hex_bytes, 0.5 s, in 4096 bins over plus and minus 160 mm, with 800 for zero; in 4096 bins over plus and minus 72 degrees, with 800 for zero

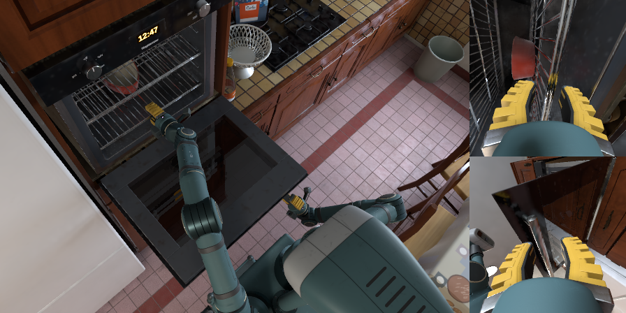R 315 1319 516, -64 -74 19, -54 61 58, 40. L -212 1101 737, -66 26 71, 18 97 -19, 38. Camera 2302, 7 89 46, 100 -8 0

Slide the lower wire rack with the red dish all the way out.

8008008008008008008D8800800800800800800FFF
